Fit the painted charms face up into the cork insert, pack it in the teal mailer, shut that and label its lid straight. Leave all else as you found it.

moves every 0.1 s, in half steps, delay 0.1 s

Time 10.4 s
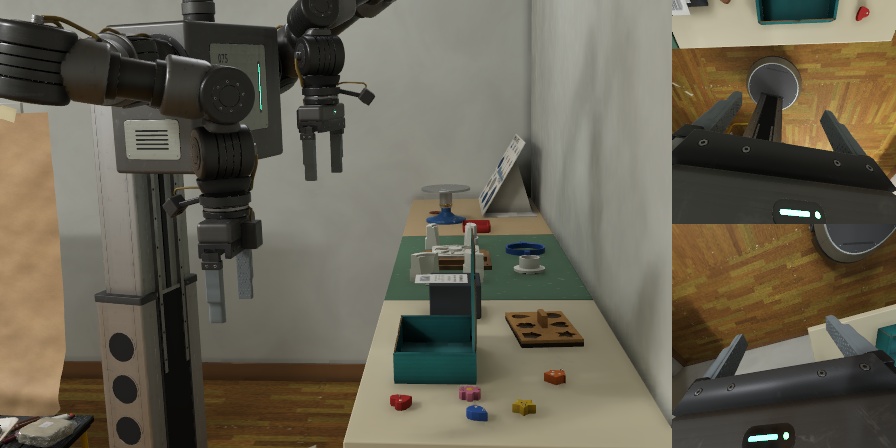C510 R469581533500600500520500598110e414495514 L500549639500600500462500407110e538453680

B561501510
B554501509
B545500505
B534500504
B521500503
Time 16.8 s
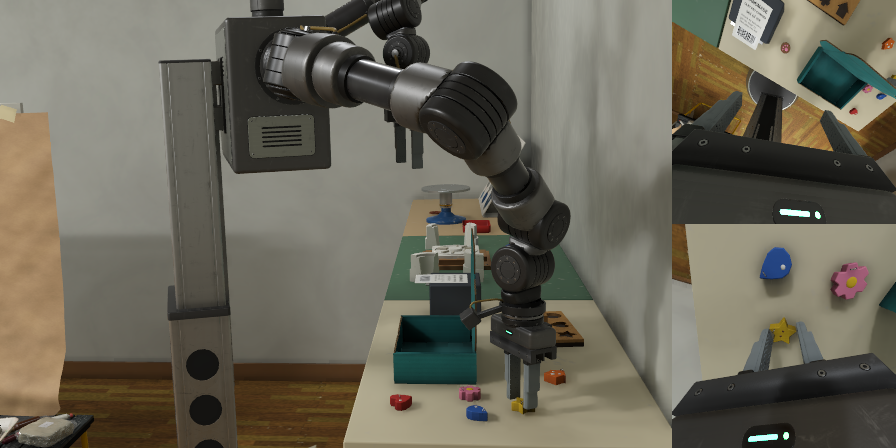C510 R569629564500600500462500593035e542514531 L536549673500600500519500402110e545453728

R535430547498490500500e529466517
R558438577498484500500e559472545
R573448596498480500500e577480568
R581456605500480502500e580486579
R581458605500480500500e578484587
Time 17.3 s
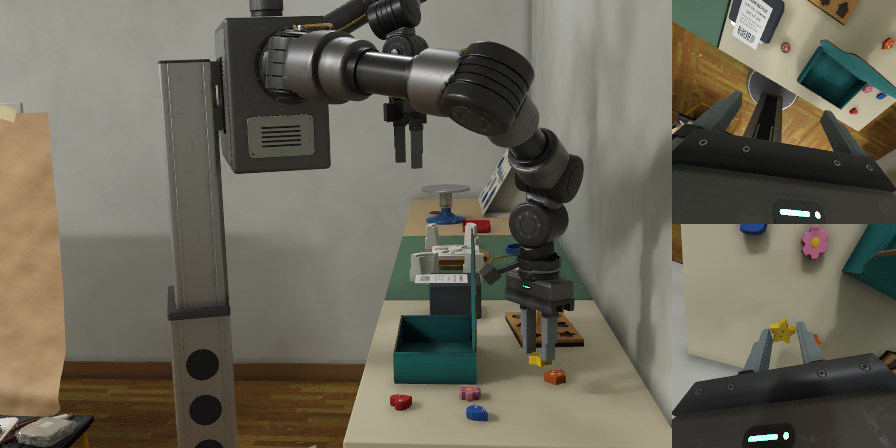C510 R582615581500600500451500587035e555509541 L535549673500600500519500402110e545453728

R577462605500480500500e573486592
R573466608500478500500e568484597
R566478613500478500500e563492604
R557492615500478498500e557500607
R544510621500480498500
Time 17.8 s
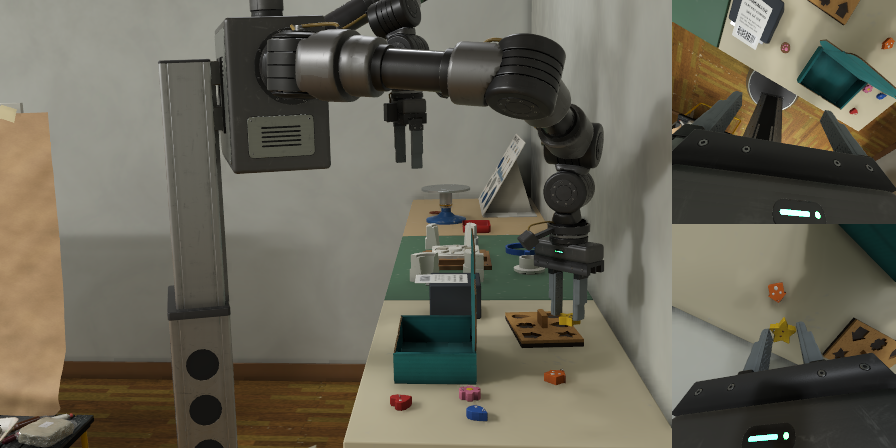C510 R599608607500600500437500577035e571506564 L535549673500600500519500402110e545453728

R533524624500480498500
R527534626500480500500
R523540628500478500500
R518540619500480500500e517532625
R515534600500484498500e507524603
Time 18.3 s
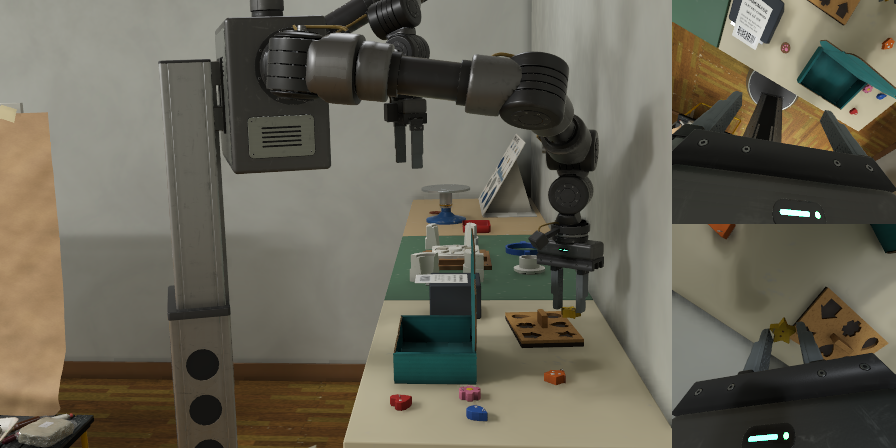C510 R605616636499600500424500565035e579514593 L535549673500600500519500402110e545453728

R511530567500490498500
R504530535500494498500
R501526508
R500514500
hold
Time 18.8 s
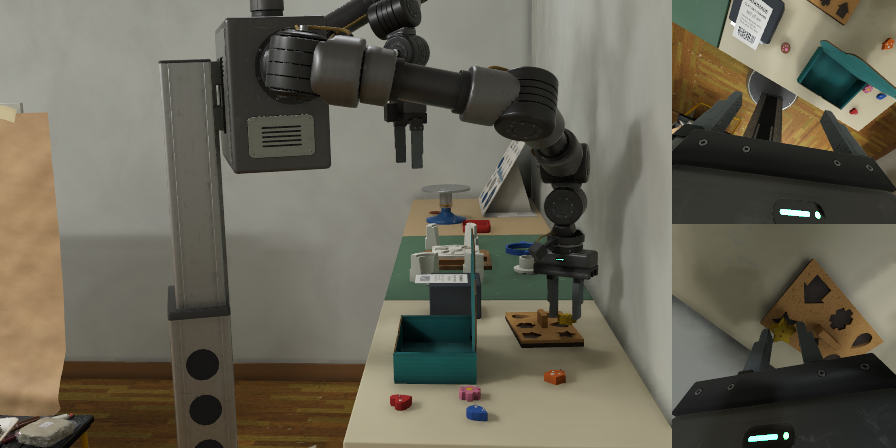C510 R607623645500600500421501562035e578518604 L535549673500600500519500402110e545453728

hold
hold
hold
hold
hold
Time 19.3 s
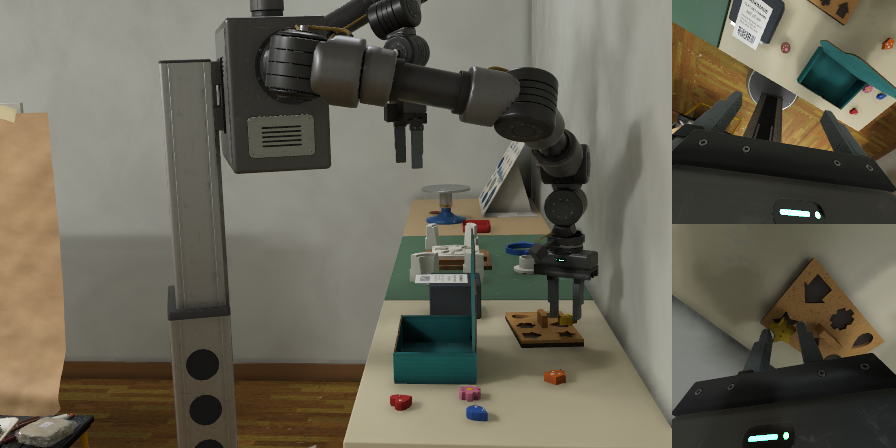C510 R607622645500600500421501562035e578518604 L535549673500600500519500402110e545453728

hold
R501512504
R500524510
R500530510
R499522506
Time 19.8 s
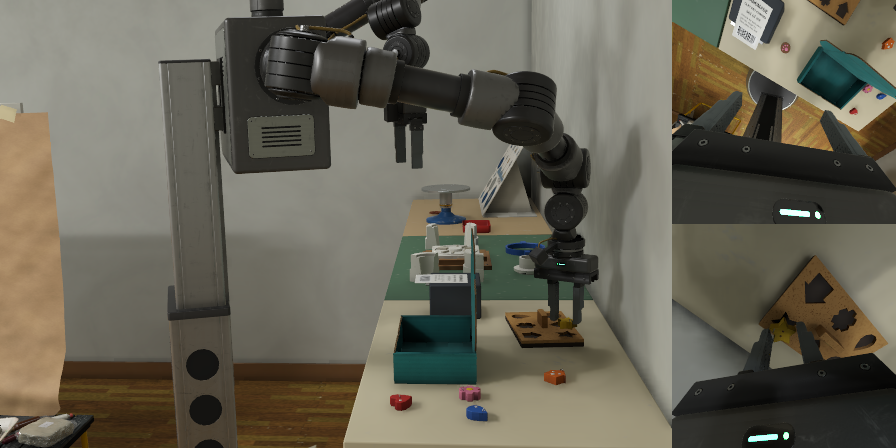C510 R607626646500600499421500562035e578521606 L535549673500600500519500402110e545453728

R500516500
R500512498
R500510500
R500506500
R500510502
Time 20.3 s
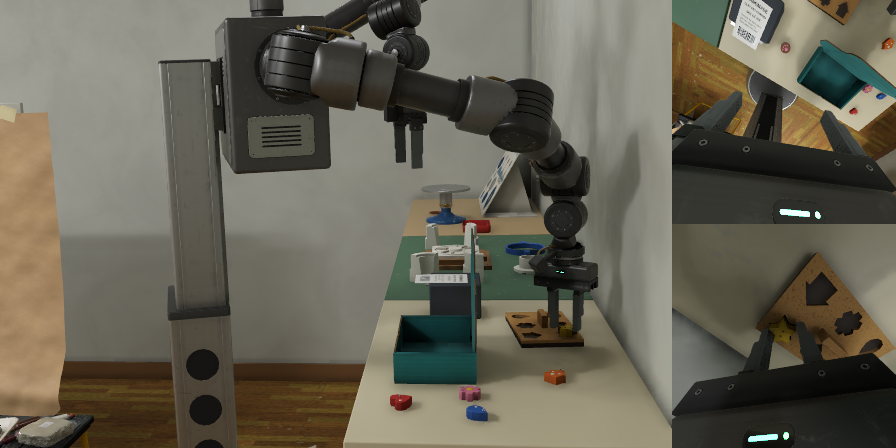C510 R607628646501600499421501562035e577523607 L535549673500600500519500402110e545453728

R500512500
hold
hold
hold
R500494500
R500476500
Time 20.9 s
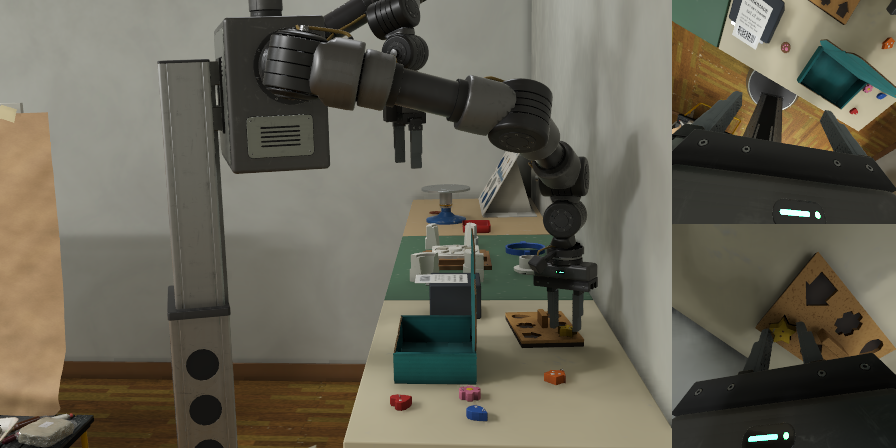C510 R607628646501600499421501562035e577523607 L535549673500600500519500402110e545453728

R500464500
R500464500
R498478502
R498490502
hold
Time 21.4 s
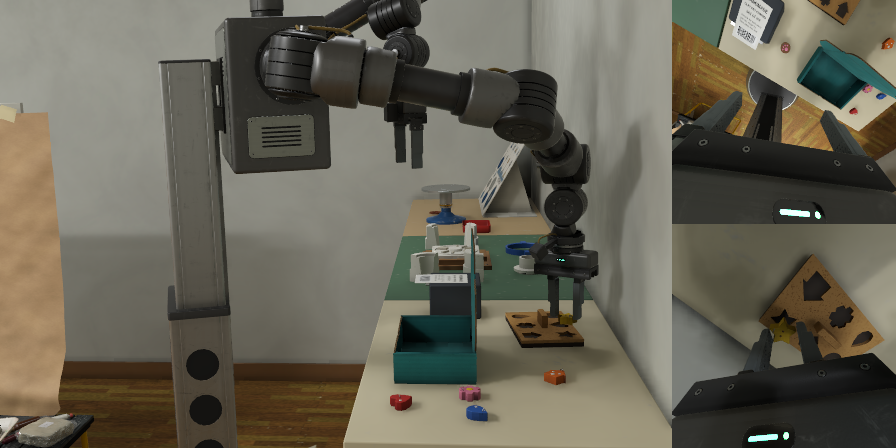C510 R607622646501600500421501562035e578519605 L535549673500600500519500402110e545453728

hold
hold
hold
hold
hold
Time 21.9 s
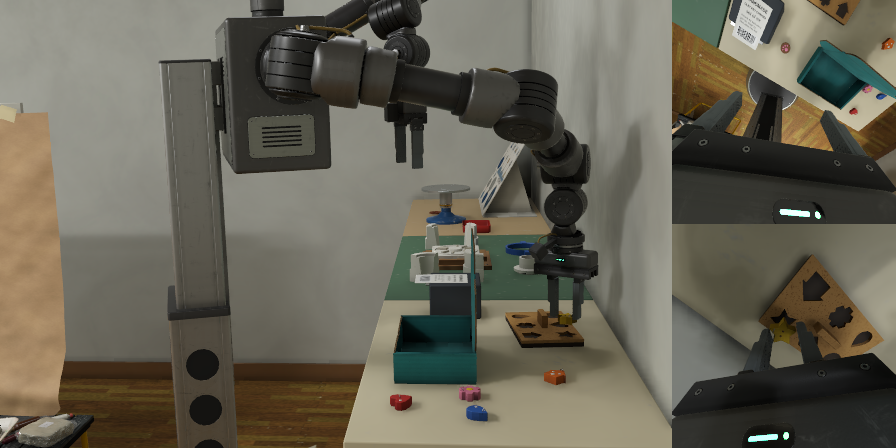C510 R607622646500600500421501562035e578519605 L535549673500600500519500402110e545453728

R502512500
R502524502
R500528502
R500522502
R500516500
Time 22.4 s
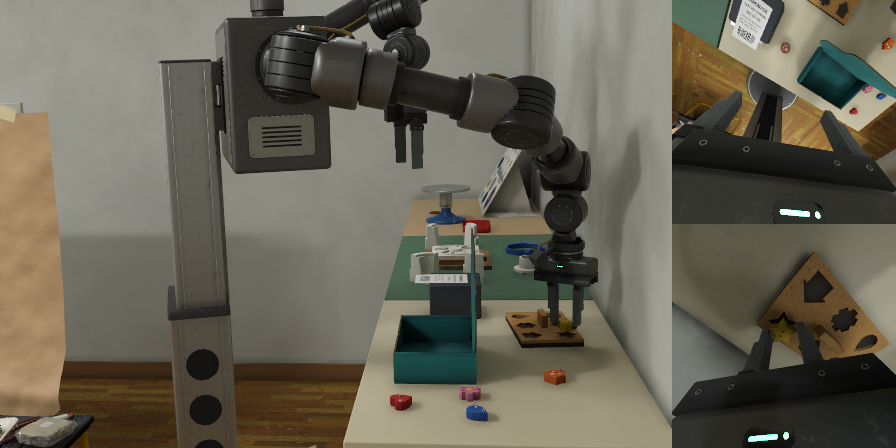C510 R607627647500600500421500562035e578522606 L535549673500600500519500402110e545453728

R500512498
R500508500
R500508500
R500508500
R500510500
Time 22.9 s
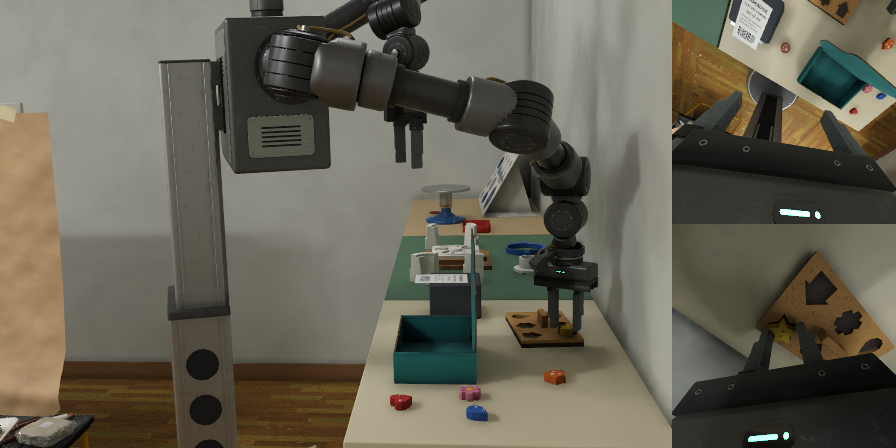C510 R607628647501600500421501562035e577523607 L535549673500600500519500402110e545453728

R500512500
Re500500510
hold
hold
hold
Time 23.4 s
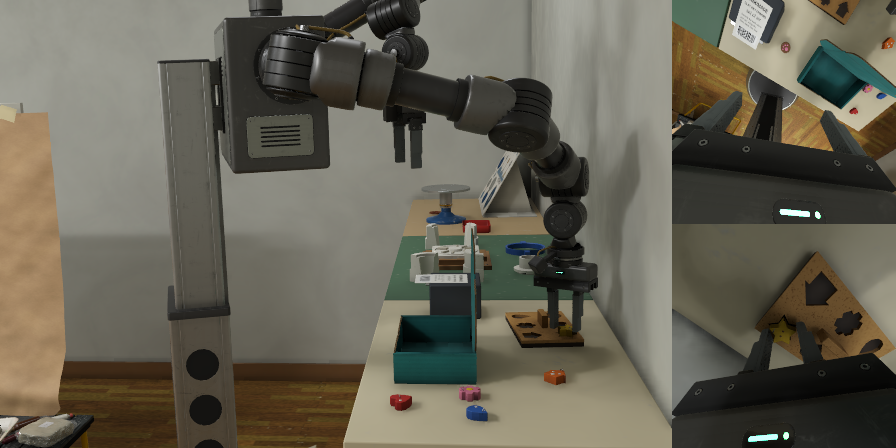C510 R607629647501600500421501562035e577523608 L535549673500600500518500402110e545453728

R500490500
R500474500
R502462500
R500466500
R498478500
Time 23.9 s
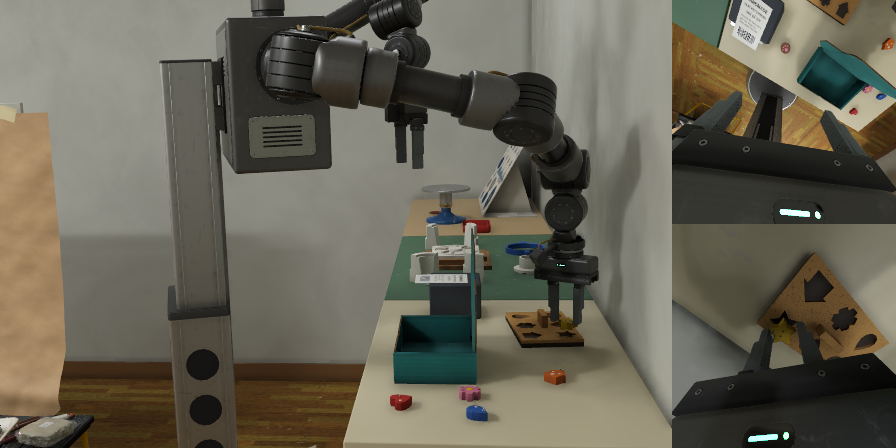C510 R608623647501600500421501562035e578519606 L536549673500600500519500402110e545453728

hold
R500498500
hold
hold
hold
